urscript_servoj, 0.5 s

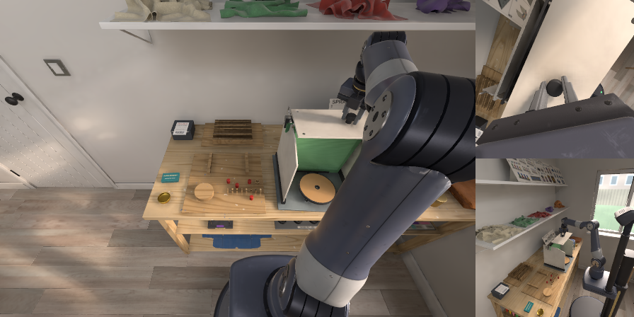R joints 23 24 66 -7 77 -155, 520 -220 420, 17 -20 -97, -74 -68 1, 29. Torso joints 583. Base. Head 0 49. Camera 20 153 786, 66 0 -75, 0 -100 0
servoj([0.3954, 0.4170, 1.1455, -0.1215, 1.3433, -2.6977])
rq_move(189)
set_torso([0.583])
set_base([0.000, 0.000, 0.0000])
set_head([0.0015, 0.8495])

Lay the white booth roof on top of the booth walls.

servoj([0.3922, 0.4266, 1.1895, -0.1236, 1.2903, -2.6875])
rq_move(255)
